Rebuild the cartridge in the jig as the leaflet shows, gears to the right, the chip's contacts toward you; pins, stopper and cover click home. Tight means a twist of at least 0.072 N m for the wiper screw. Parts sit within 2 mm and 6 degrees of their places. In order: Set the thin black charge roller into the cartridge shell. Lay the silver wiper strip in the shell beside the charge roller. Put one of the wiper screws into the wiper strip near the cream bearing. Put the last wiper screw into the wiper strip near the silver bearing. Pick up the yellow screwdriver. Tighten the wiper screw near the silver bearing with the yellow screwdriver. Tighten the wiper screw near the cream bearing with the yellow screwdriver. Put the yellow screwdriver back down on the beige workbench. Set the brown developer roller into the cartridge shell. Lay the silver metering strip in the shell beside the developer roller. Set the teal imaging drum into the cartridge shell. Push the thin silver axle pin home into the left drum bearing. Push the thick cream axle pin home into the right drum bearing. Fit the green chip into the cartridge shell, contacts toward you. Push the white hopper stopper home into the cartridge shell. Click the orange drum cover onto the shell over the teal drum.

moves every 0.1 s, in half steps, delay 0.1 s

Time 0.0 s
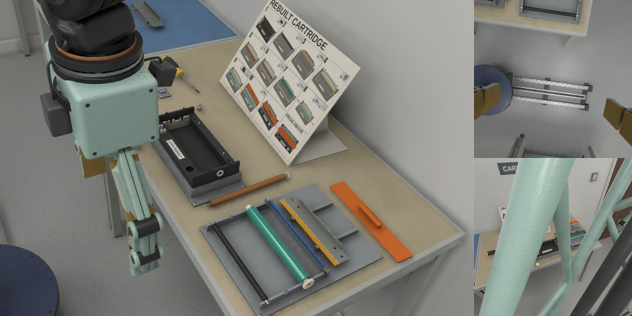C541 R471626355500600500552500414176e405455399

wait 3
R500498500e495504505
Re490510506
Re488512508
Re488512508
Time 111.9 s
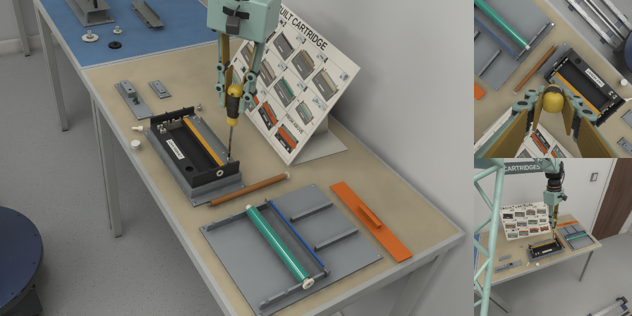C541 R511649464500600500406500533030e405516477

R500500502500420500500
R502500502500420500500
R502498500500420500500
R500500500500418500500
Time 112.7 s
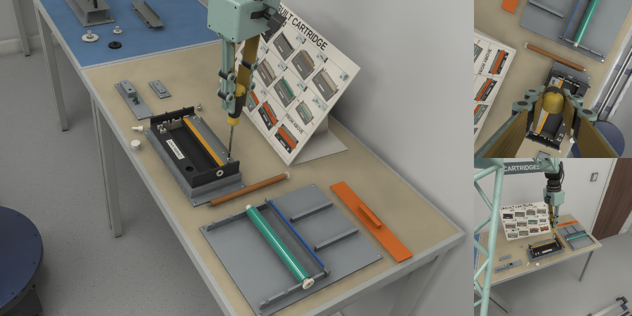C541 R511649464500600500437500422030e404516477

R498500500500418500500
R500500500500418500500
R500498502500420500500
R498500502500420500500
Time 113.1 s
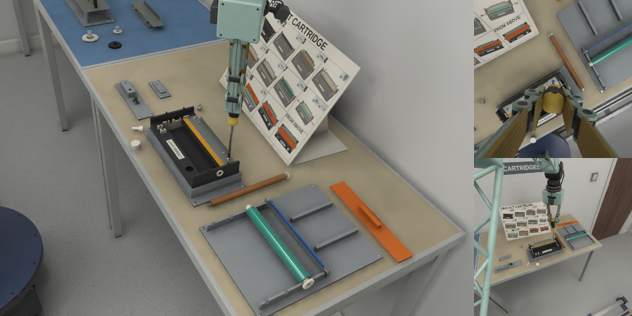C541 R511649464500600500494500400030e404515477

R498500502500418500500
R498500500500418500500
R498500500500420500500
R498500500500420500500
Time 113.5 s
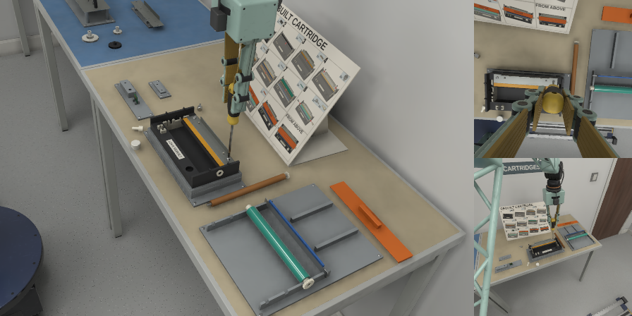C541 R511649464500600500552500415030e404515477

R498500500500418500500
R498500500500418500500
R500498498500420500500
R500498498500420500500
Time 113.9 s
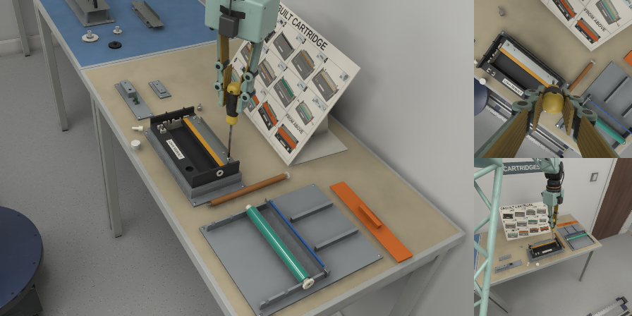C541 R510649464500600500592500460030e404515477

R498502500500428500500
R500510500500458500500
R500514500500498500500
R500510500500540500500
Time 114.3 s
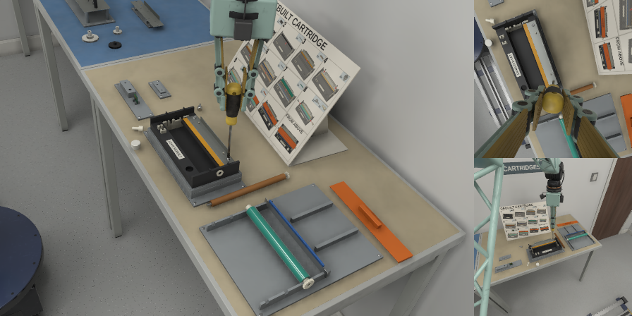C541 R510650464500600500600500507030e404515477

R500508502500570500500
R502508502500582500500
R502508500500584500500
R500508500500582500500
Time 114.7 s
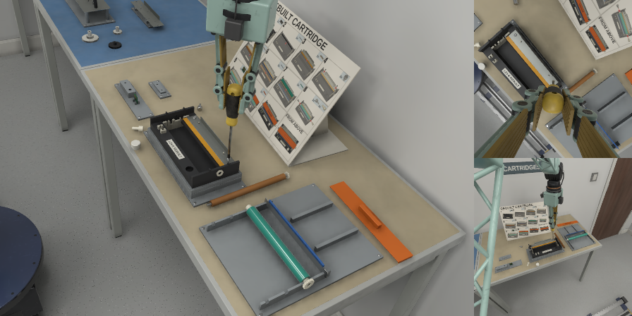C541 R510650464500600500594500466030e404515477

R500508500500584500500
R500508500500584500500
R502508500500584500500
R502508500500584500500
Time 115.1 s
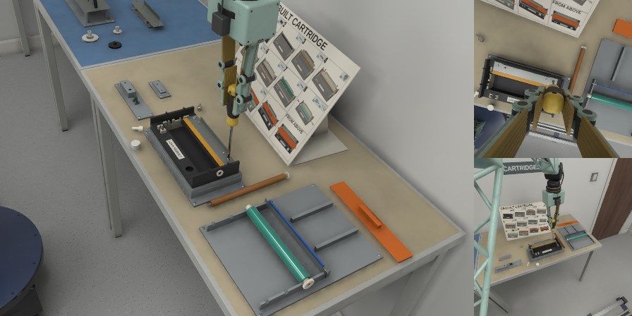C541 R511650464500600500557500418030e404515477

R502508500500584500500
R500508498500584498500
R500508498502584498500
R500508498500584500500
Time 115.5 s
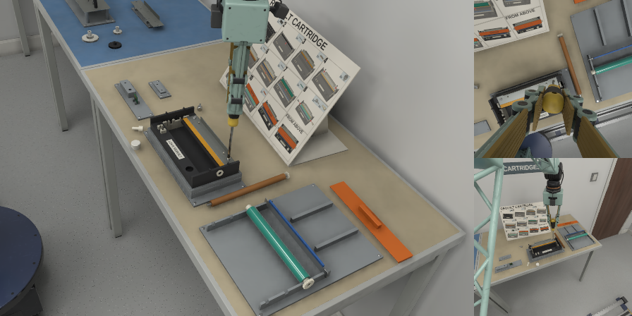C541 R511650464500600500499500400030e405516477

R502508500500584500500
R500508500500584500500
R500508498500584498500
R500508498500584500500
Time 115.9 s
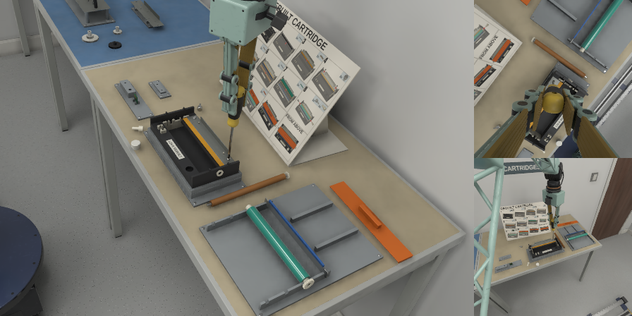C541 R511650464500600500442500419030e405516477

R500508498500584500500
R500508498500584500500
R500508498500584498500
R500508500500584500500
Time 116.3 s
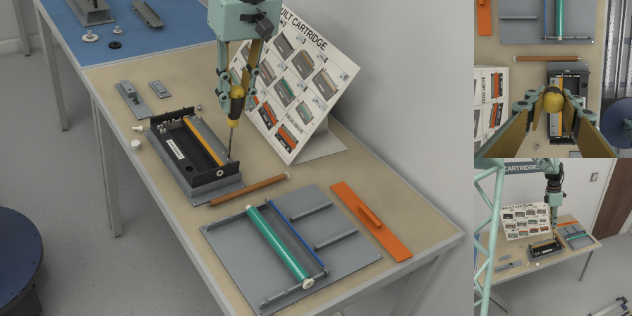C541 R511650464500600500405500467030e405516477

R500508500500584500500
R500508500500584500500
R498508498500582498500
R498508498500584498500
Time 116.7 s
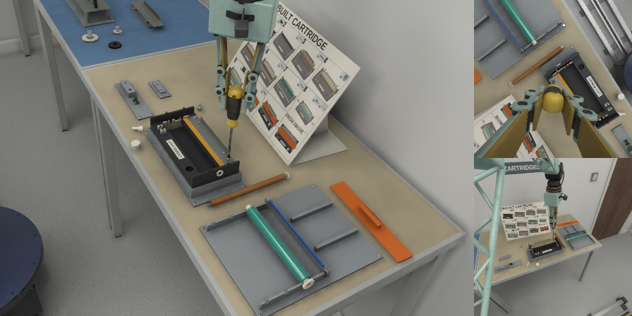C541 R511650464500600500404500528030e405516477

R500508500500584500500
R500508500500584500500
R498508500498584500500
R498508500500584498500
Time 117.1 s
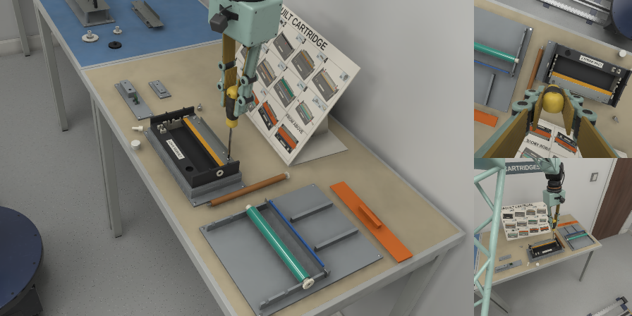C541 R511650463499600500438500578030e405516476

R500508500500584500500
R500508500500568500500
R500508500500536500500
hold
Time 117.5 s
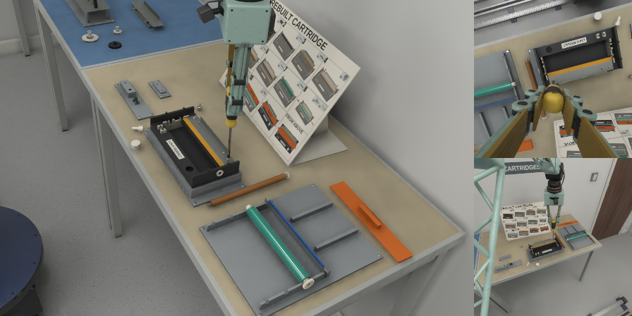C541 R511650463500600500490500599030e405516476

hold
hold
R500500500
R500494500500492500500
R500494500500464500500
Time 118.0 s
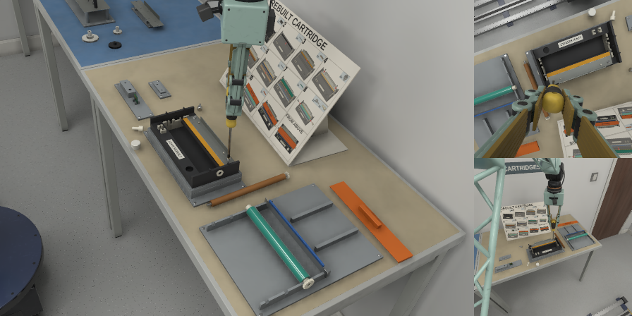C541 R511650463500600500494500600030e405516476

R500496500500434500500
R502498500500420500500
R502498500500420500500
R502500500500420500500
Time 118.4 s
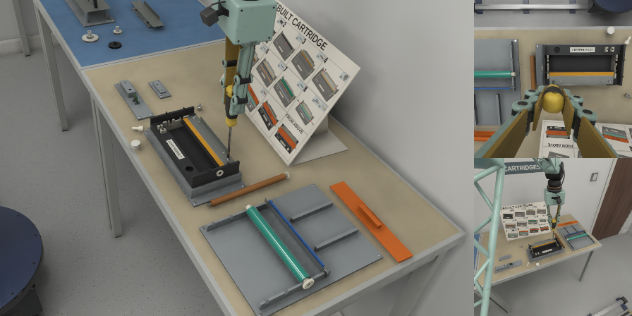C541 R511650463500600500454500589030e404516476

R502500500500420500500
R502498500500418498500
R502498500500418498500
R500500500500418500500
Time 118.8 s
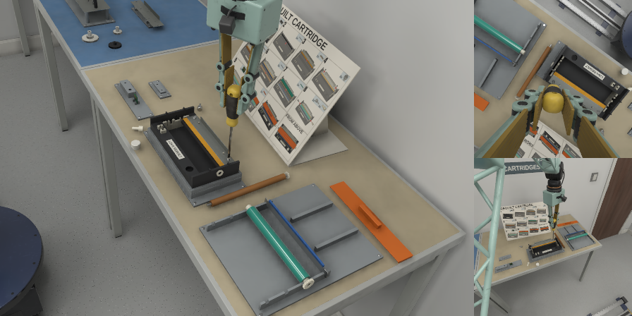C541 R511650463500600500412500547030e405516477

R500500502500420500500
R500500502500420500500
R500500502500420500500
R502500500500418500500
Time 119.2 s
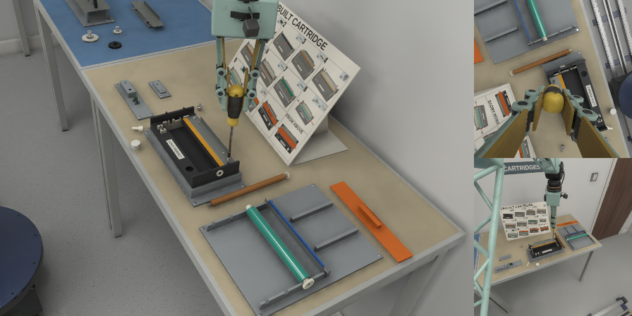C541 R511649464500600500401500488030e404515477

R500500500500418500500
R500500502500420500500
R500500502500420500500
R500498502498418500500
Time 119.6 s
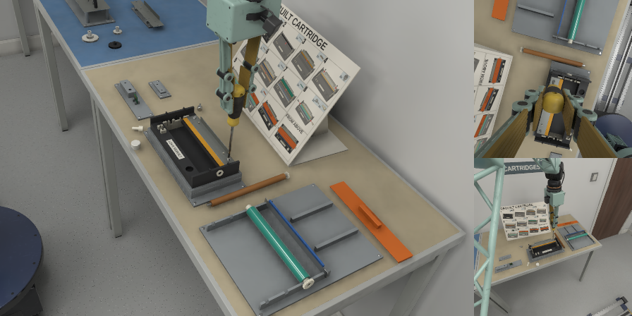C541 R511650464500600500426501433030e404516477

R500498500500418500500
R498500502500420500500
R498502500500420500500
R500500502500420500500
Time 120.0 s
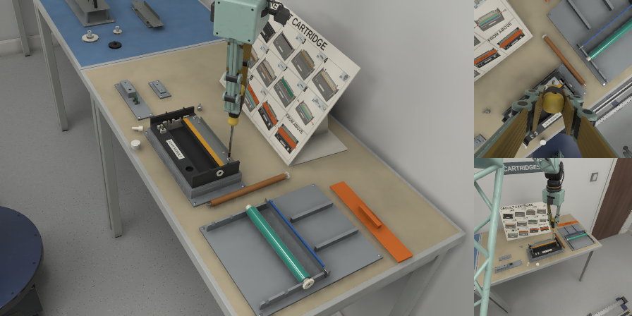C541 R511650464500600500478500402030e404515477

R500498500500418500500
R498500500500418500500
R498500500500418500500
R498500500500420500500
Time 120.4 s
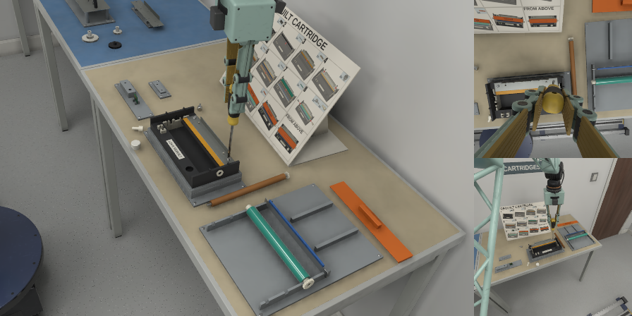C541 R511650464500600500538500408030e404515477

R498498500500420500500
R498498500500418500500
R500500500500418500500
R500500500500420500500
